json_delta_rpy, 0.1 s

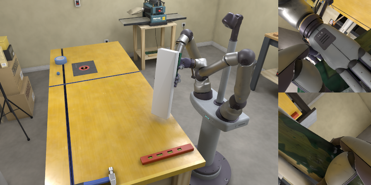R 511 59 284, 81 55 18, -55 83 -9, 106, tips 31 -11 135, 30 127 130, 6 122 133, -18 121 130. L 451 22 355, 82 50 29, -53 85 2, 93, tips 17 4 138, 27 -105 138, 6 -106 138, -17 -106 134. Camera 1076 1099 958, -29 -78 -55, -93 36 -2

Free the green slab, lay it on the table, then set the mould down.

{"right": {"position": {"x": -0.7, "y": -0.1, "z": -0.8}, "rotation": {"roll": -0.1, "pitch": 0.4, "yaw": -0.2}, "grip": 0.99}, "left": {"position": {"x": -2.9, "y": -1.3, "z": 11.6}, "rotation": {"roll": -0.3, "pitch": 0.4, "yaw": 0.1}, "grip": 0.74}}
